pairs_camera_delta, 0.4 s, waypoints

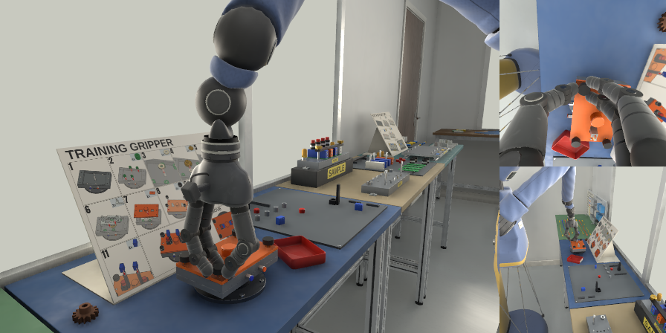R -50 161 565, -3 98 20, -84 -13 53, 11, tips 0 -18 176, 15 15 177, -15 16 178. Base. Camera 342, -1 -98 -19

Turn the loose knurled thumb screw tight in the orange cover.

position x=-1 y=+0 z=-1 rotation rx=-0.1 ry=+31.4 rz=+5.6 grip=-11 thumb thumb_x=+0 thumb_y=+12 thumb_z=-5 index index_x=+0 index_y=-6 index_z=-3 middle middle_x=+0 middle_y=-11 middle_z=-4 | base forward=+0 left=+0 turn_left=+0.0
